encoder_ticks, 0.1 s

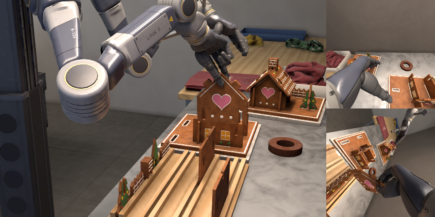R joints 56 58 -76 116 61 -70 -41, 471 -122 264, 49 -12 -86, 16 99 -5, 2, tips 16 40 123, 20 58 124, 4 56 122, -10 40 66, -22 39 60. L joints 25 29 6 102 34 -98 5, 512 280 256, 9 -49 -86, -98 -17 0, 96, tips 15 12 123, 21 -106 124, 4 -106 125, -13 -107 122, -28 -104 102. Torso joints 708. Base. Camera 414 -1183 559, -8 94 -33, 100 8 0
2688,2707,1178,3370,2741,1250,1577,2,16,40,123,20,58,124,4,56,122,-10,40,66,-22,39,60,2330,2378,2112,3212,2431,929,2104,96,15,12,123,21,-106,124,4,-106,125,-13,-107,122,-28,-104,102,708,0,0,2048

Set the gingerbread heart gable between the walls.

2651,2724,1193,3314,2830,1266,1460,0,17,56,118,20,50,120,4,50,119,-10,41,66,-21,39,60,2330,2377,2112,3212,2431,929,2103,96,15,12,123,21,-106,124,4,-106,125,-13,-107,122,-28,-104,102,708,0,0,2048
